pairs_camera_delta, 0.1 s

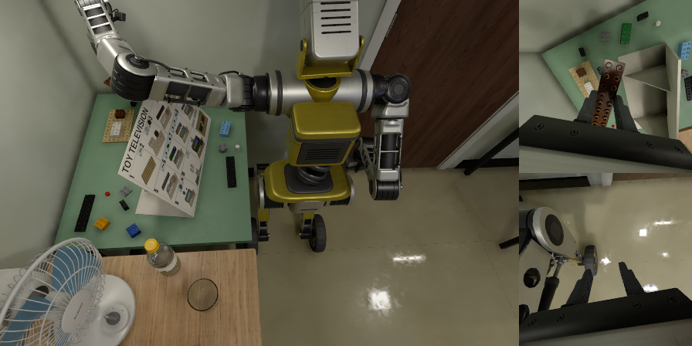R 424 -8 1368, -4 51 86, 97 -19 16, 48. L -442 -328 943, -3 51 86, 84 47 -25, 31. Base. Camera 1677, 4 -51 -86

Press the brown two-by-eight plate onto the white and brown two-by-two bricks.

R: position x=+0 y=+0 z=+0 | L: position x=-36 y=+27 z=+28 rotation rx=+0.3 ry=-5.0 rz=-7.5 grip=-31 | base forward=+0 left=+0 turn_left=+0.0
